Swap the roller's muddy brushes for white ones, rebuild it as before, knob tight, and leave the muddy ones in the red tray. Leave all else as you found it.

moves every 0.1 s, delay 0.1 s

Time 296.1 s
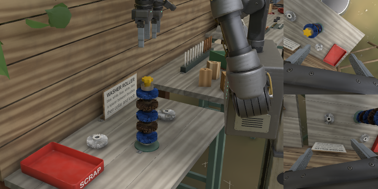C525 R522621686500600500479500402110e585554683 L504600577500600500479500402110e558537523

hold
B500500495
B500500483
B500500467
R502500502 B500500451
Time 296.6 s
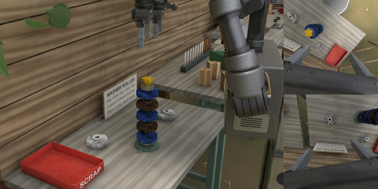C525 R528621690500600500474500403110e591554684 L505600582500600500474500403110e556537526

L502500503 B500500440
R503500502 B500500433
L501499501 B500500431
B500500433
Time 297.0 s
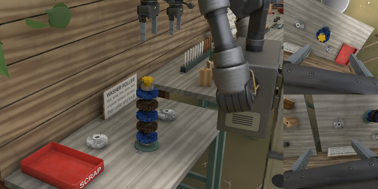C525 R556621706500600500456500410110e616554687 L512600604500600500456500410110e550537539

B500500441
B500500450
B500500465
R498500499 B500500480
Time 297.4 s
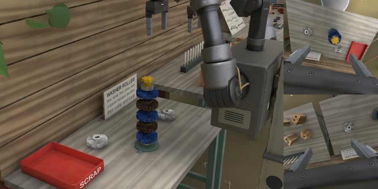C525 R578621713500600500443500418110e635554686 L520600620500600500443500418110e548537549

L498501498
R497499498 L498501497
hold
hold
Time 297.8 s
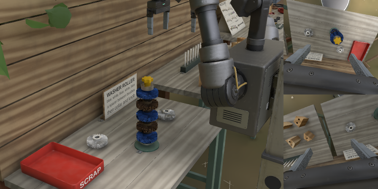C525 R579621713500600500442500419110e636554686 L520600620500600500442500418110e548537549

R501501501
L501499501
hold
hold
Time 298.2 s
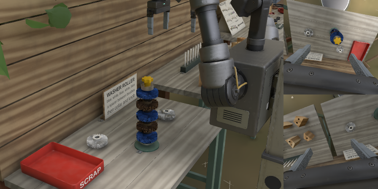C525 R579621714500600500442500418110e636554686 L520600620500600500442500418110e548537549

hold
hold
hold
R504507500500485500500e505498498 L497512498500495500494
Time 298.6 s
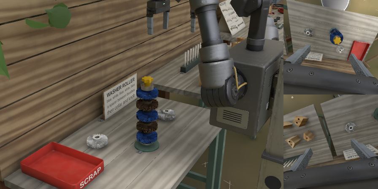C525 R579621714500600500442500418110e636554686 L520600620500600500442500418110e548537549

R507514500500469500496 L494525495500490500483
R509519500500456500500 L490538492500484500500
R510521500500451500494 L488545492500481500485
R511523500500448500500 L487549492500480500500e462511498
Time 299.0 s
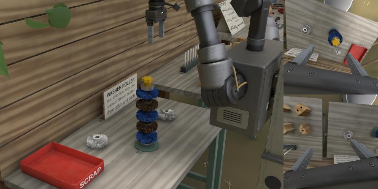C525 R583628713500600500492500400104e640554687 L517613618500600500459500409083e540539549

R512524501500447500497 L487550491500480500490e454517499
R512523500500448500500 L487549491500480500500e454519499
R512523500500447500500e514512512 L487548490500480500494e456523501
R512523500500447500500e513514513 L490539492500483500500e465520501
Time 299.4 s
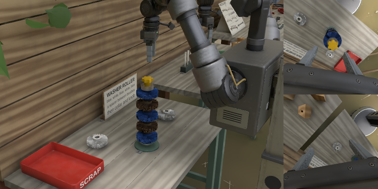C525 R587637714500600500561500421101e646557689 L511634614500600500486500401067e522546549

R512524500500447500495e511512510 L493529495500488500500
R512524501501447500500 L497515498500494501500
R513524500502447500497 L499506498
R514525501504448500500
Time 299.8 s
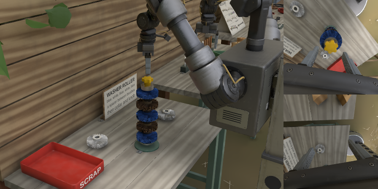C525 R592648714500600501599500483093e650561693 L509642613500600500498500400067e516551550

R514527501507447501497
R513528502510448503500
R512530503513449506497
R512531503515452511500e554540515
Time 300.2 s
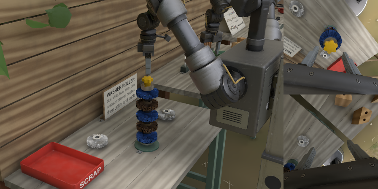C525 R597659715492599512585501553087e660566695 L509642613500600500497500400067e516550550

R512531503516455515496
R509524501513467515500
R505516501509478513500
R502511500506485511500e540551501
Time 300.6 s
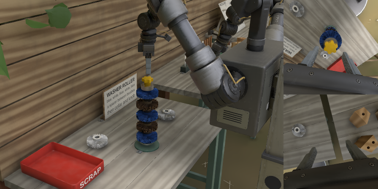C525 R601669715465592519550501587083e685590700 L510641613500600500497500400067e516551550

R501511499505487510500e533539495
R501511498505487510500e529520488
R502511498504486510497e525501483
R501511494504482514500e523488478
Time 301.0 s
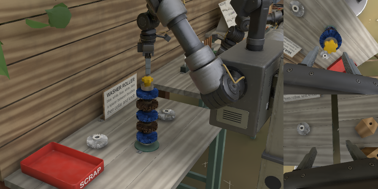C525 R601674715449584517532500595081e696600696 L509642613500600500497500400067e516550550

R498511489503477519500e522491479
R492504483503476519500
R480491473502479513500
R468481465500483507500
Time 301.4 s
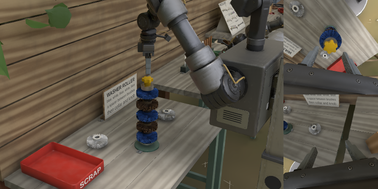C525 R598675708428570502502500600080e702599691 L510641613500600500497500400067e516550550

R461476459499484504500
R460475458499484504500
R462475459499485504500
R462475460499485504500
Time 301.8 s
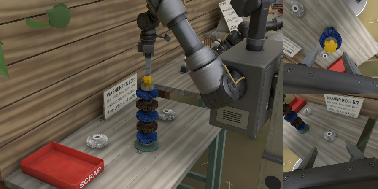C525 R582665692426566485480500598080e695611699 L509642613500600500497500400067e516550550

R463474461499485503500e445581535
R462474461499485503500
R461474460499485503500
R462475459498485503500
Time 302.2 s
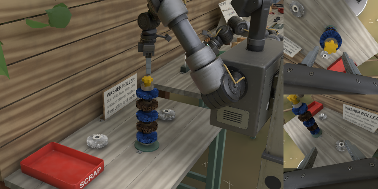C525 R567655677428562469460500592080e670638712 L510642613500600500497500400067e516551550

R462474458498484503500e426509513
R463474458498484503500e433494509
R463474459498485503500e437487505
R464475460498485503500e439486501
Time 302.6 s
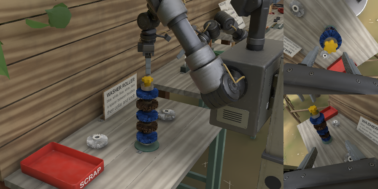C525 R551644660434558452441500581080e642638717 L510642613500600500497500400067e516550550

R464474460498485503500e442484497
R466476462498486503500e444487493
R471479467498488502500e452489491
R478485475498491502500
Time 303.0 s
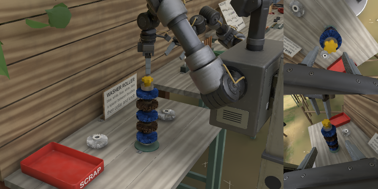C525 R537635645443554438427500568080e619633715 L509642613500600500497500400067e516550550

R489491487
hold
R501499501500500500500
hold
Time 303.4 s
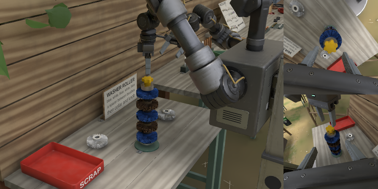C525 R534633642445553436424500565080e614632714 L509642613500600500497500400067e516550550

hold
hold
hold
L500513500
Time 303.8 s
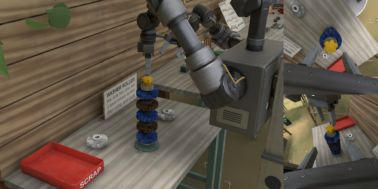C525 R534633642445553436424500565080e614632714 L509642613500600500497500400067e516550550

L499527500
L498532500
L498528500
L500517500
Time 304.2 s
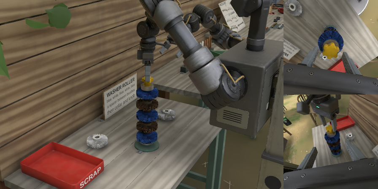C525 R534633642445553436424500565080e614632714 L509653613500600500497500400067e511555553

L501509500
hold
hold
hold
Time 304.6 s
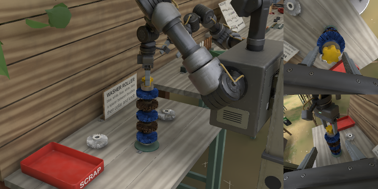C525 R534633642445553436424500565080e614632714 L509655613500600500497500400067e510557554

L500500500500500499460
L501500499500500499460
L501500499500500500460
L500499500
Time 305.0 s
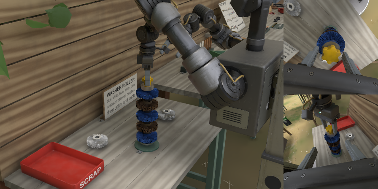C525 R534633642445553436424500565080e614632714 L509655613500600500497500400053e510557553

L500499500500500500460
L500499500500500500490
L500499500500500500490
L500499500500500500490
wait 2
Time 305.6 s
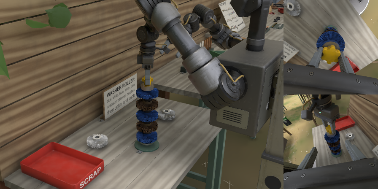C525 R534633642445553436424500565080e614632714 L509655613500600500497500400044e510557554

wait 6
L500498500500478500500
L500498500500455500500
L500498500500442500500
L500498500500441500500e491506498
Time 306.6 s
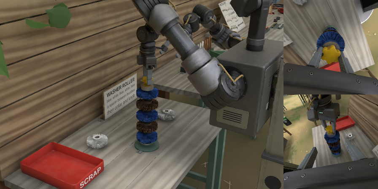C525 R534633642445553436424500565080e614632714 L509655613500600500544500410044e507559553

L500498500500441500500
L500498500500442500500
L500498500500442500500
L500498500500442500500
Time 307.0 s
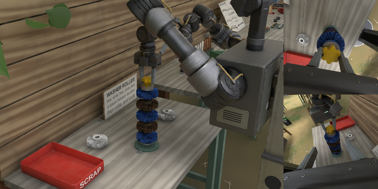C525 R534633642445553436424500565080e614632714 L509655613500600500595500470044e503562553

L500498500500441500500e494506499
L500498500500441500500
L500498500500441500500
L500498500500442500500
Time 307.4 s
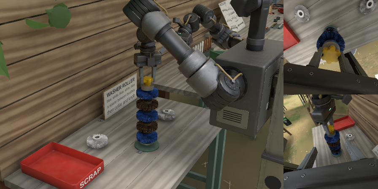C525 R534633642445553436424500565080e614632714 L509655613500600500587500549044e500566553

L500498500500442500500
L500498500500442500500e495506501
L500498500500442500500
L500498500500442500500
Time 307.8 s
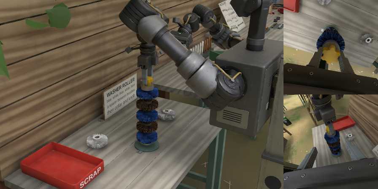C525 R534633642445553436424500565080e614632714 L509655613500600500525500597044e497569553

L500498500500442500500e497504501
L500498500500442500500e503497500
L500498500500442500500
L500498500500442500500e500501500
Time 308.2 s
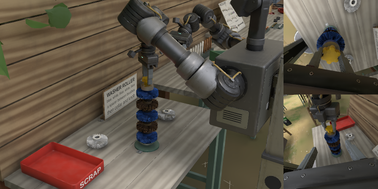C525 R534633642445553436424500565080e614632714 L509655613500600500447500585044e497570553

L500498500500441500500e502497500
L500498500500442500500
L500498500500442500500e500500500
L500498500500441500500e502497499
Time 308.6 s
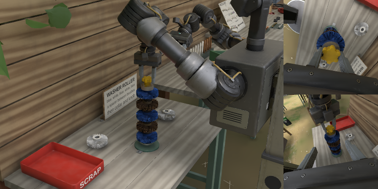C525 R534633642445553436424500565080e614632714 L509655613500600500402500520044e496571553

L500498500500442500500
L500498500500446500500e498502500
L500499500500464500500
hold
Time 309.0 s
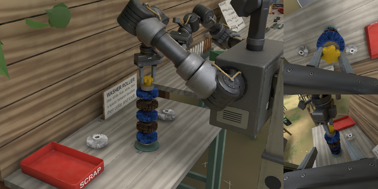C525 R534633642445553436424500565080e614632714 L509655613500600500412500452044e496571553

L500499500500497500500
hold
hold
L500499500500500500516
hold
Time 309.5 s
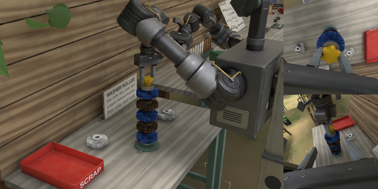C525 R534633642445553436424500565080e614632714 L509655613500600500414500450044e496571553

hold
hold
L500500500500513500500
L500500500500537500500
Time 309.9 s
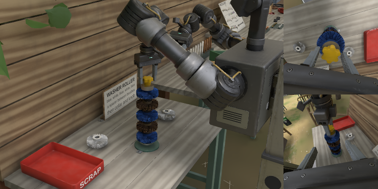C525 R534633642445553436424500565080e614632714 L509654613500600500413500451060e496571553

L500500500500555500500e507491499
L500500500500562500500
L500499499500562500500
L500499499500563500500e508490499
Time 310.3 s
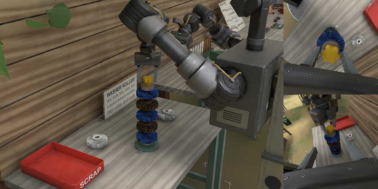C525 R534633642445553436424500565080e614632714 L509654613500600500402500522060e499568553

L500500500500563500500
L501500500500563500500
L501500500500563500500e509490500
L500499500500563500500
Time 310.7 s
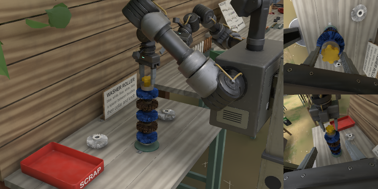C525 R534633642445553436424500565080e614632714 L509654613500600500454500589060e502564553

L500499500500562500500
L500500500500563500500e510490500
L500500499500563500500
L500500499500563500500
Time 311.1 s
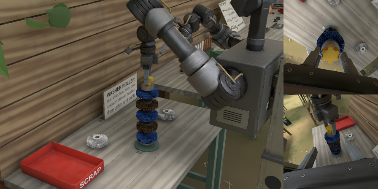C525 R534633642445553436424500565080e614632714 L509655613500600500538500592060e506560553

L500500500500563500500e511491500
L500499500501562500500
L500499500500562500500e505496499
L500500500500563500500
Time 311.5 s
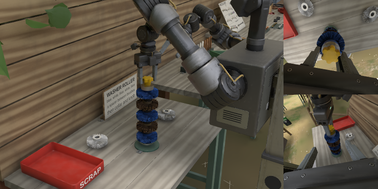C525 R534633642445553436424500565080e614632714 L509654613500600500595500530060e509557553

L500500500500563500500e501499500
L500500500500563500500e500499499
L500500499500562500500
L500500499500563500500e499501500
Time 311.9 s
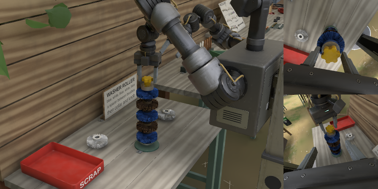C525 R534633642445553436424500565080e614632714 L509654613500600500584500446060e510557553

L500499500500563500500
L500500500500562500500e497502500
L500500500500549500460
L500500500500527500460
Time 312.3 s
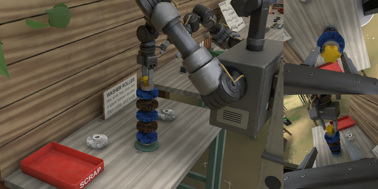C525 R534633642445553436424500565080e614632714 L509654613500600500514500401060e510557553

L500500500500508500460
L500500500500501500460
L500500500500500500490
L500500500500500500490
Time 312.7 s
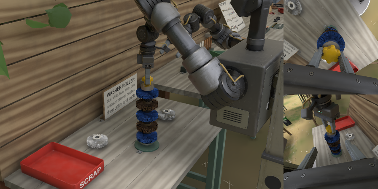C525 R534633642445553436424500565080e614632714 L509654613500600500500500400044e510557553

L500500500500487500490
L500500500500463500500
L500500500500445500500
L500500500500439500500
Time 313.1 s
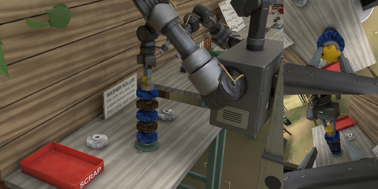C525 R534633642445553436424500565080e614632714 L509654613500600500542500409044e507559553

L500500500500438500500
L500500500500436500500e491508499
L500500500500437500500
L500500500500437500500
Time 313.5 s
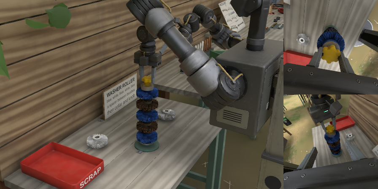C525 R534633642445553436424500565080e614632714 L509654613500600500596500473044e503562553

L500500500500438500500
L500500500500437500500e492508500
L500500500500437500500
L500500500500437500500
